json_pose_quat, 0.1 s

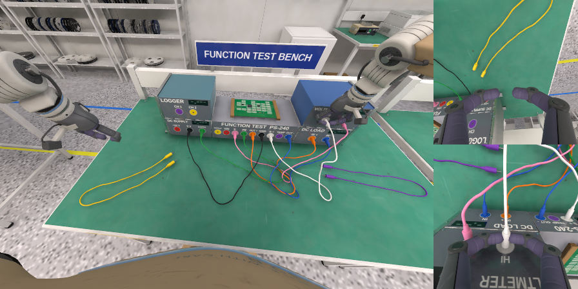R 558 -372 999, 22 0 -98, -2 100 0, 6, tips 0 -11 129, 0 11 130. L 366 372 1043, 29 -3 -96, 10 99 0, 19, tips 0 18 130, 0 -17 130. Base. Camera 92 9 1383, 64 6 -76, 10 -99 0
{"right": {"position": [0.558, -0.372, 0.999], "rotation": [0.111, -0.009, 0.994, 0.001], "gripper": 0.006, "thumb": [0.000, -0.011, 0.129], "index": [0.000, 0.011, 0.130]}, "left": {"position": [0.366, 0.372, 1.043], "rotation": [0.148, 0.050, 0.988, -0.009], "gripper": 0.019, "thumb": [0.000, 0.018, 0.130], "index": [0.000, -0.017, 0.130]}, "base": [0.000, 0.000, 0.000]}

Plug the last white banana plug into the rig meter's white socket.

{"right": {"position": [0.565, -0.371, 0.999], "rotation": [0.116, -0.009, 0.993, 0.001], "gripper": 0.000, "thumb": [0.000, 0.006, 0.117], "index": [0.000, -0.016, 0.109]}, "left": {"rotation": [0.147, 0.050, 0.988, -0.009], "index": [0.000, -0.017, 0.131]}}
